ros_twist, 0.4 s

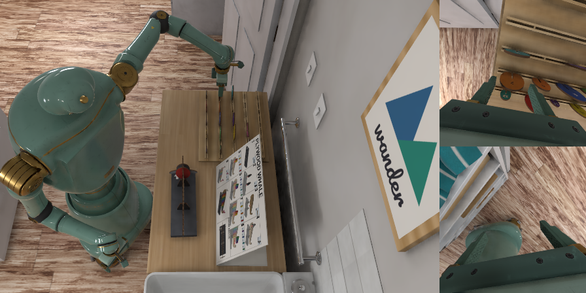R 320 -221 610, 0 0 -100, 0 -100 0, 110. L 312 610 894, 0 0 -100, 53 -85 0, 68. Base. Camera 842 -410 2200, -24 48 -85, 85 52 5

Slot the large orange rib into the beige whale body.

right_twist: {linear: {x: 0.000, y: 0.000, z: 0.000}, angular: {x: 0.00, y: 0.00, z: 0.00}}
right_gripper: {position: 0.110}
left_twist: {linear: {x: -0.001, y: -0.001, z: -0.072}, angular: {x: 0.00, y: 0.00, z: 0.00}}
left_gripper: {position: 0.068}
cmd_vel: {linear: {x: 0.000, y: 0.000}, angular: {z: 0.000}}
